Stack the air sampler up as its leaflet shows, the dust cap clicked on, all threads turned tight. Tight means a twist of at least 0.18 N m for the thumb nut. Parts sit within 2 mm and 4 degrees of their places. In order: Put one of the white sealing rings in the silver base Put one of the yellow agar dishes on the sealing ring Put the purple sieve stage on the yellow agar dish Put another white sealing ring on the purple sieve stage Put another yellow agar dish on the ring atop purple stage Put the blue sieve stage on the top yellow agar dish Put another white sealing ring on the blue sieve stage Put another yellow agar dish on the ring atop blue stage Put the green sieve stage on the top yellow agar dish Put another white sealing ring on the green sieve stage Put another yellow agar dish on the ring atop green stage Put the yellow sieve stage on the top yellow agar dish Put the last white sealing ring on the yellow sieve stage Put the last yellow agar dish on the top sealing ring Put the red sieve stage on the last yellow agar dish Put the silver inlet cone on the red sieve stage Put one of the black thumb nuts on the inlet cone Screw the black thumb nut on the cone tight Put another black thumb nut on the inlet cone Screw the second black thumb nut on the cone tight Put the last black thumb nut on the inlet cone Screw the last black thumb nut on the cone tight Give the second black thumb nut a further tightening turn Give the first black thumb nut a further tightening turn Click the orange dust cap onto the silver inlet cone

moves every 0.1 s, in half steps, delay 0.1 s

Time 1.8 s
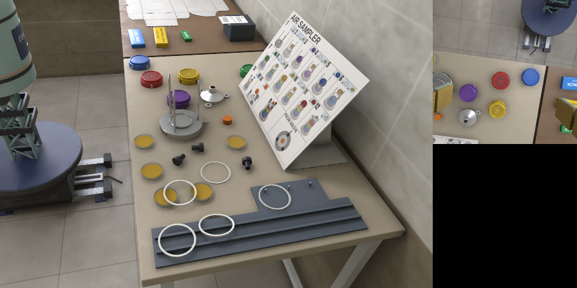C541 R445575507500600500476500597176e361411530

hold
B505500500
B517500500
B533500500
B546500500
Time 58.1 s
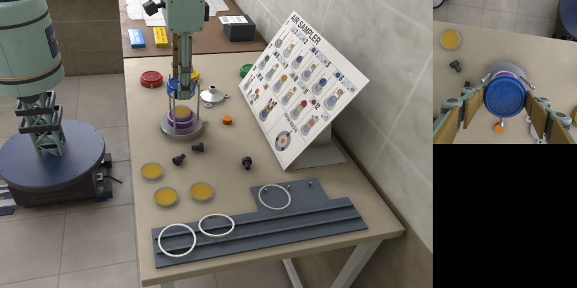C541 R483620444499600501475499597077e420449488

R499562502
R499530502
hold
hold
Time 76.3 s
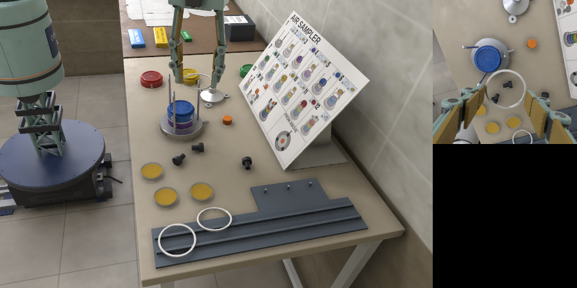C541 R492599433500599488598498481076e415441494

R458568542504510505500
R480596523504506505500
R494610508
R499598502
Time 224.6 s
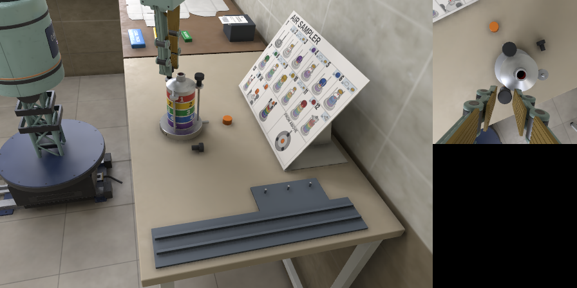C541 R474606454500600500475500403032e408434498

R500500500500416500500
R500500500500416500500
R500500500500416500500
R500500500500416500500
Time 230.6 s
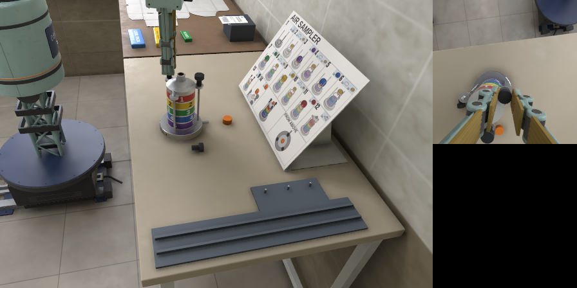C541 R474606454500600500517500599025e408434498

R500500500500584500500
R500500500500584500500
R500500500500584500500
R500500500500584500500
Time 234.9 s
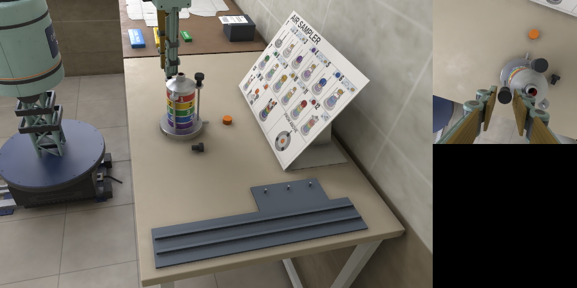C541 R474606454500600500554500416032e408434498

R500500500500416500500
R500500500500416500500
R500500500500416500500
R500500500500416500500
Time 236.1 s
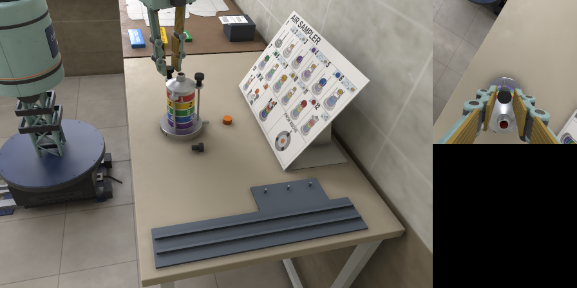C541 R474606454500600500569499573032e408434498

R500500500498416501500
R500500500500416500500
R499500498500416500500
R500500500500418500500
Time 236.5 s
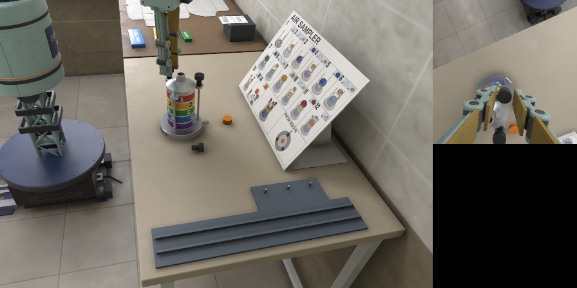C541 R474606454500600500522500598032e408434498

R500498500500416500500
R500500500500416500500
R500500500500416500500
R500500500500418500500
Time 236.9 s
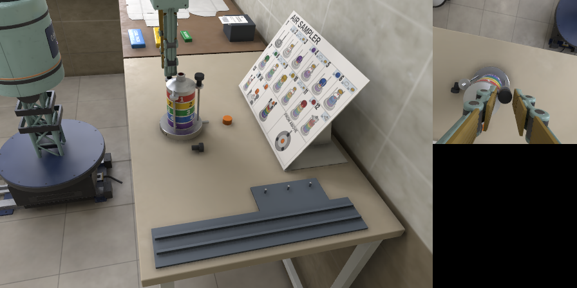C541 R474606454500600500463500593032e408434498

R500500500500416500500
R500500500500416500500
R500500500500416500500
R500500500500416500500
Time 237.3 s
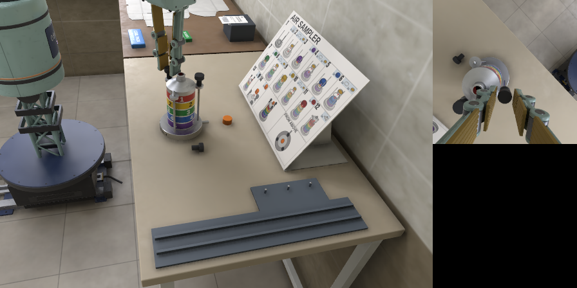C541 R474606454500600500417500556032e408434498

R500500500500416500500
R500500500500418500500
R500500500500416500500
R500500500500416500500
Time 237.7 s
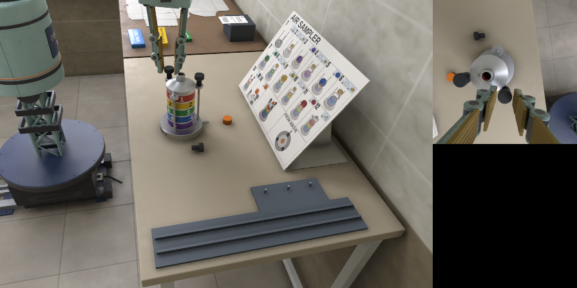C541 R474606454500600500400500491032e408434498

R500500500500416500500
R500500500500418500500
R500500500500418500489
R500500500500444500500
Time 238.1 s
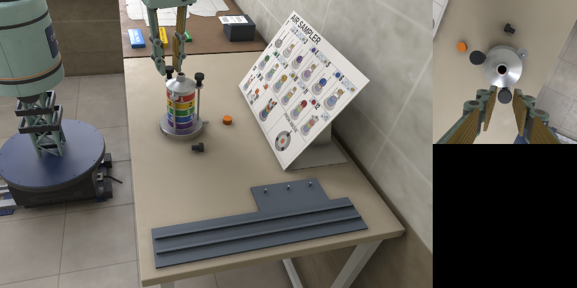C541 R474606454500600500423500436032e408434498

R500500500500476500500
hold
R500500500500502500500
R500500500499528498496
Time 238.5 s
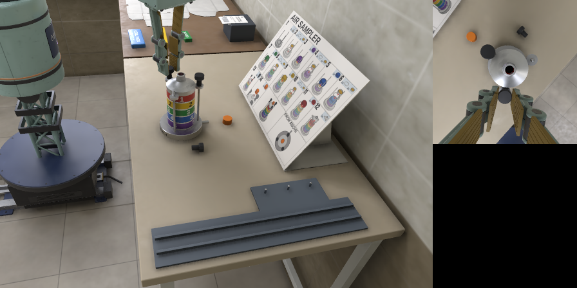C541 R474606454500600500430500428025e408434498

R500500500499560498500
R500500500500580500500
R500500500502584501500
R500500500502584499500
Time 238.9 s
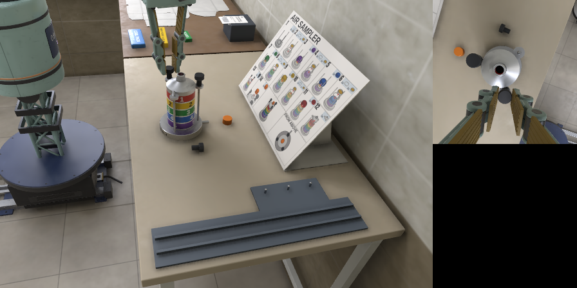C541 R474606454500600500404500471025e408434498

R500500500500584500500
R500500500498584501500
R500500500500584500500
R500500500500582500500
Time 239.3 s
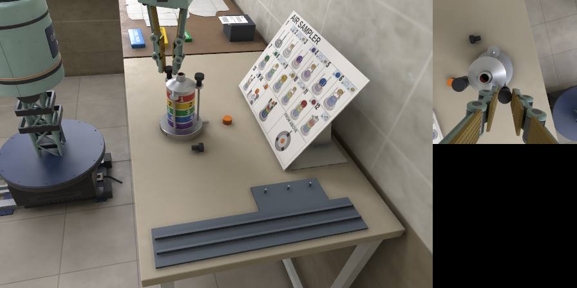C541 R474606454500600500405500530025e408434498

R500500500500584500500
R500500500500584500500
R500500500500584500500
R500500500500584500500
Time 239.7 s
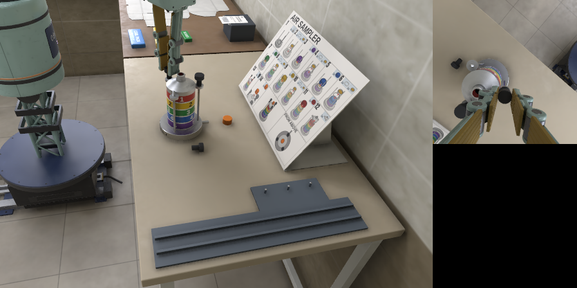C541 R474606454500600500433500574025e408434498

R500500500500584500500
R500500500500584500500
R500500500500584500500
R500500500500582500500
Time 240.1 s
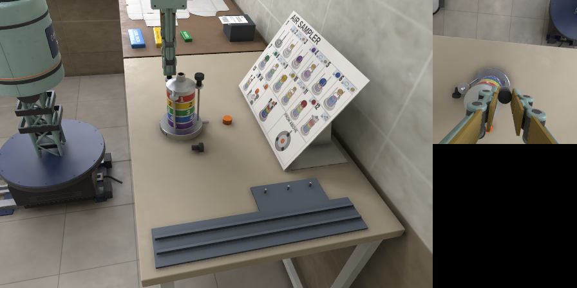C541 R474606454500600500487500599025e408434498

R500500500500582500500
R500500500500584500500
R500500500500584500500
R500500500500584500500
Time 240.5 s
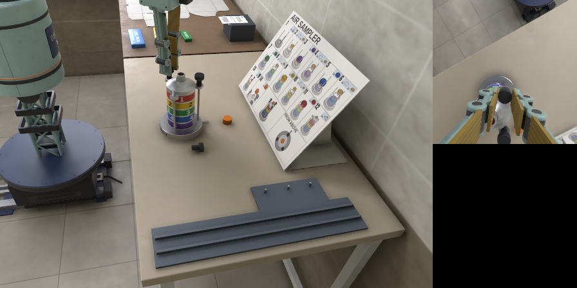C541 R474606454500600500552500585025e408434498

R500500500500584500500
R500500500500584500500
R500500500500584500500
R500500500500584500500
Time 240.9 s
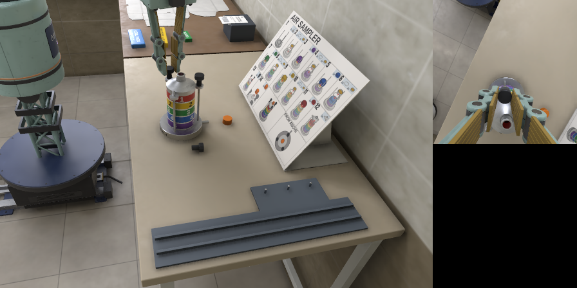C541 R474606454500600500588500547025e408434498

R500500500500584500500
R500500500500584500500
R500500500500584500500
R500500500500584500500
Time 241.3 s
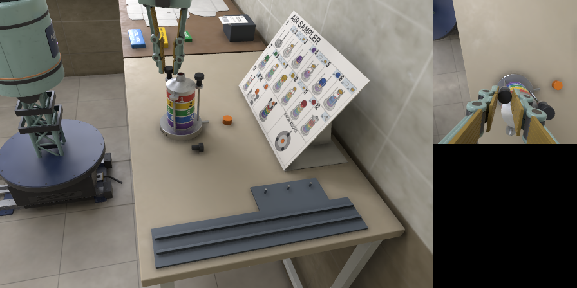C541 R474606454500600500599500489025e408434498

R500500500500582500500
R500500500500582500500
R500500500500584500500
R500500500500584500500
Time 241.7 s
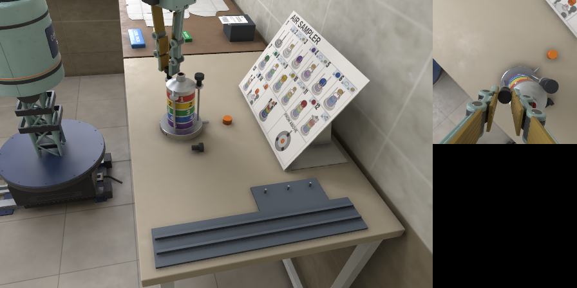C541 R474606454500600500571500429025e408434498

R500500500500584500500
R500500500500584500500
R500500500500584500500
R500500500500584500500
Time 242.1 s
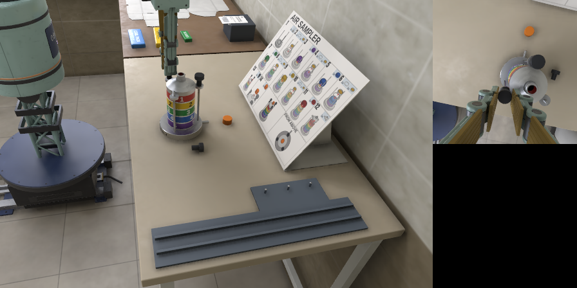C541 R474606454500600500518500402025e408434498

R500500500500584500500
R500500500500584500500
R500500500500562500500
R500500500500530500500
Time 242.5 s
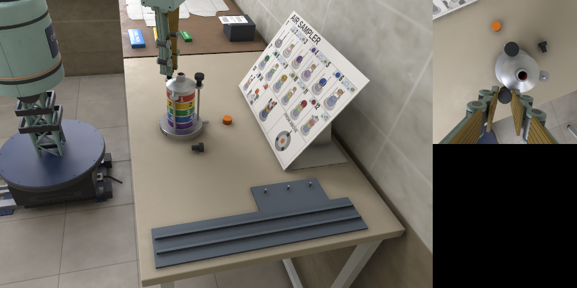C541 R474606454500600500466500406025e408434498

hold
hold
R500500500500500500510
R500500500500500500507
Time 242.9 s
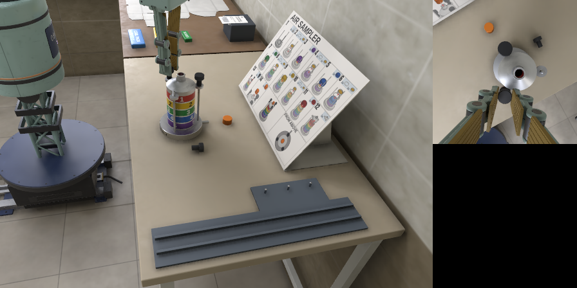C541 R474606454500600500460500408026e408434498

hold
hold
hold
R500500500500478500500
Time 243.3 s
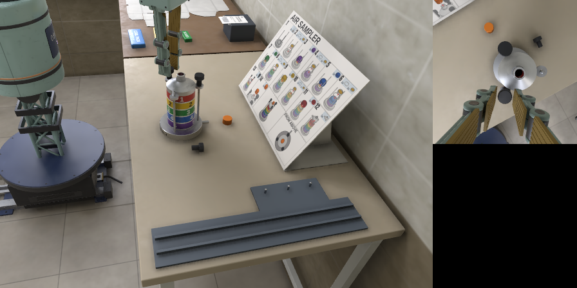C541 R474606454500600500460500408032e408434498

R500500500500446500500
R500500500500424500500
R500500500500416500500
R500500500500416500500
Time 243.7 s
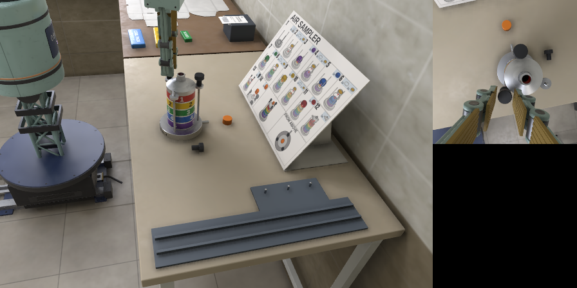C541 R474606454500600500498500400032e408434498

R500500500500416500500
R500500500500416500500
R500500500502416499500
R500500500500416500500
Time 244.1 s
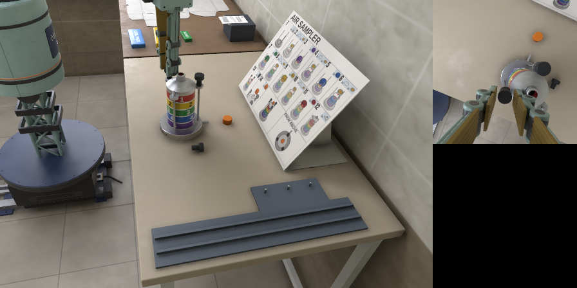C541 R474606454500600500562500421032e408434498

R500500500500416500500
R500500500500416500500
R499500498500418500500
R500500500500418500500
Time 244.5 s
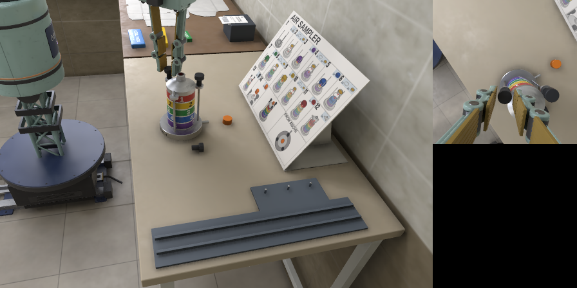C541 R474606454500600500596500470032e408434498

R501500502500416500500
R500500500500416500500
R500500500500416500500
R500500500500416500500
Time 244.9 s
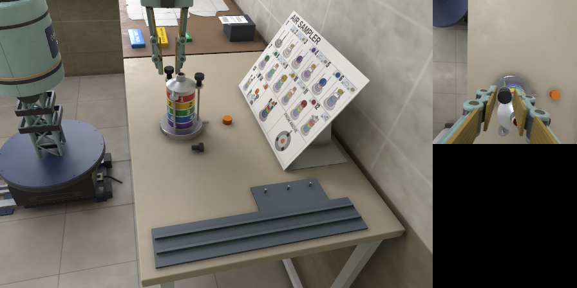C541 R474606454500600500597500523032e408434498

R500500500500416500500
R500500500500418500500
R500500500500418500500
R500500500500416500500
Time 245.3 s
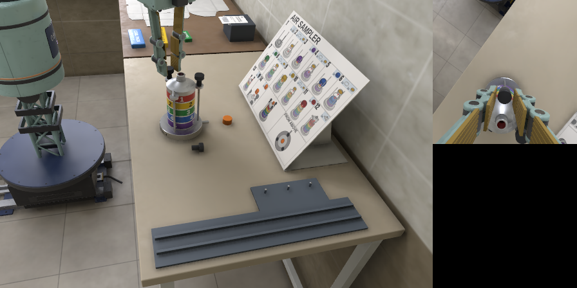C541 R474606454500600500562500579032e408434498

R500500500500416500500
R500500500500416500500
R500500500498416501500
R499500498498416501500
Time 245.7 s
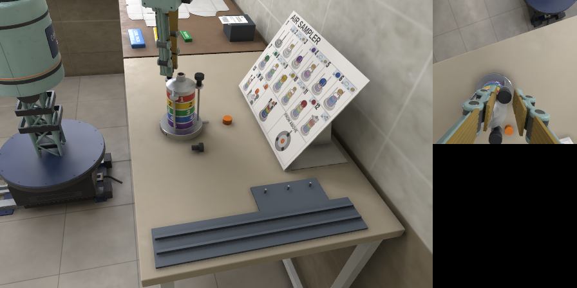C541 R474606454500600500506500600032e408434498

R500498500500416500500
R500500500500416500500
R500500500500418500500
R500500500500418500500
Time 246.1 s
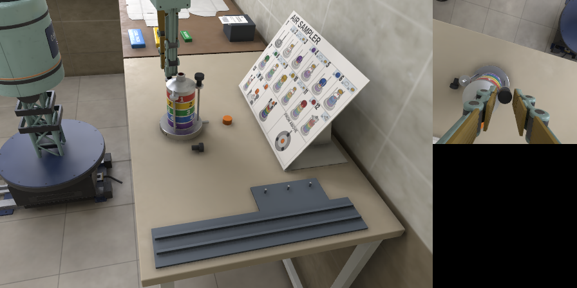C541 R474606454500600500448500586032e408434498

R502500499500416500500
R500500500500416500500
R500500500500416500500
R500500500500416500500
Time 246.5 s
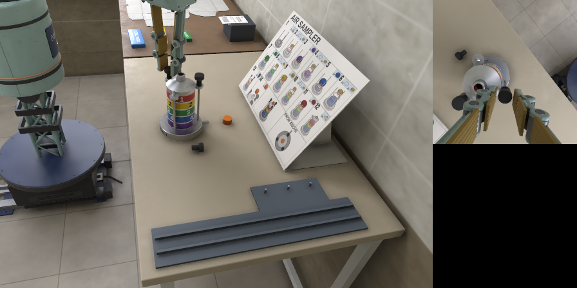C541 R474606454500600500409500541032e408434498

R500500500500416500500
R500500500500416500500
R500500500500418500500
R500500500500418500500
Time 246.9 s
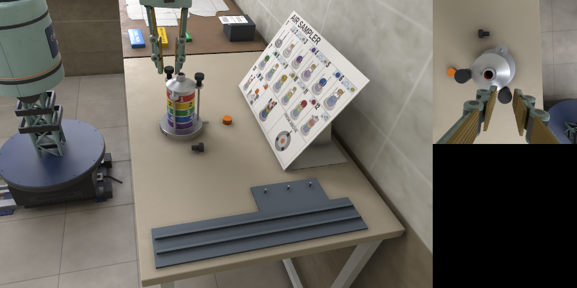C541 R474606454500600500401500489032e408434498

R500500500500416500500
R500500500500416500500
R500500500500432500489
R500500500500464500500
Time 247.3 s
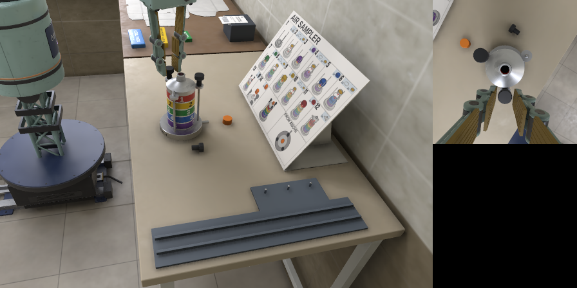C541 R474606454500600500427500432032e408434498

hold
R500500500500500500500
hold
hold
R500500500500516500496
